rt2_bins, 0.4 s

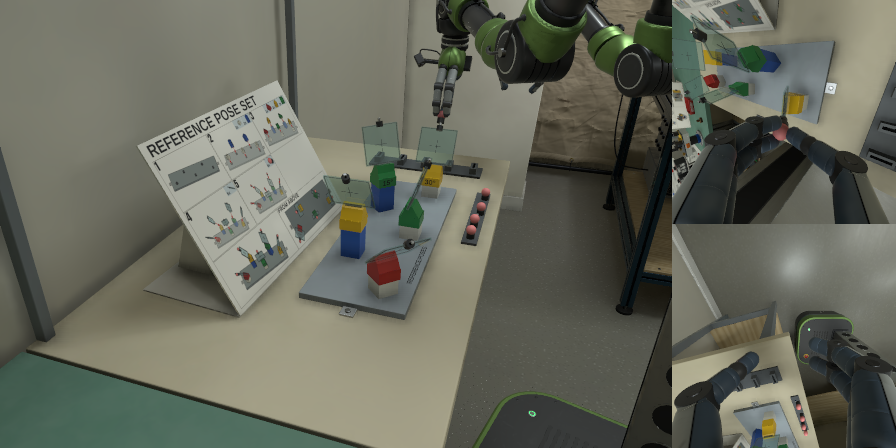R 396 -414 181, -4 10 -99, -99 -10 3, 54, tips 0 -36 145, 12 35 146, -12 35 146. L 459 -96 181, -15 59 -80, 21 -77 -60, 5, tips 0 11 143, 12 -11 145, -12 -12 145. Base. Camera -49 1041 550, 51 -72 -47, -82 -57 0

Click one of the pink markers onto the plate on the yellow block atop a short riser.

0 128 128 128 128 128 128 145 128 128 128 128 128 128 128 128 128 129 125 132 128 128 128 255 128 128 128 128 128 128 128 128 128 128 128 128
